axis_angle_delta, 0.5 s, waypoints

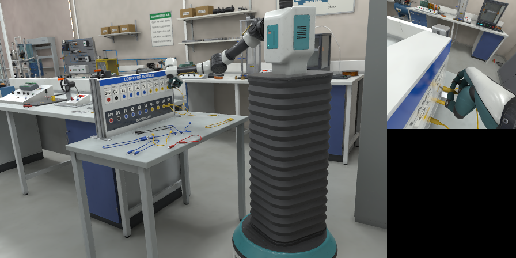R 304 -796 985, 21 -37 -91, -87 -49 0, 1, tips 19 35 106, 19 57 108, 6 45 63, -10 43 56, -22 42 51. Base. Camera 1068 1293 1256, -39 -89 -25, -91 41 -6

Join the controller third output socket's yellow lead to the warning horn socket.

position: 0.4 -0.6 0.0; rotation: 0.42 -0.31 0.86 0.1; gripper: 0.0; thumb: 0.1 1.1 -0.5; index: 0.1 -1.1 -0.6; middle: 0.0 0.0 0.0; ring: -0.1 -0.1 0.0; little: 0.0 0.0 0.0
base: 0.0 0.0 0.0
